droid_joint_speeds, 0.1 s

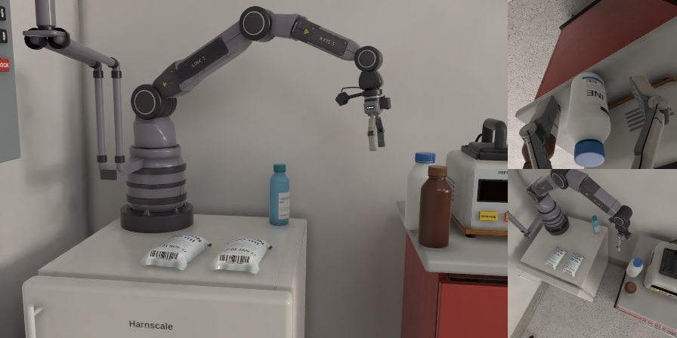R joints 12 53 61 -1 58 6, 587 -131 253, 14 -4 -99, 31 95 0, 68. Camera 484 -1396 406, -15 97 -17, 99 15 0

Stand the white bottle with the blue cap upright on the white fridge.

[0.10, 0.00, -0.09, 0.04, -0.51, -0.23, 0.26]
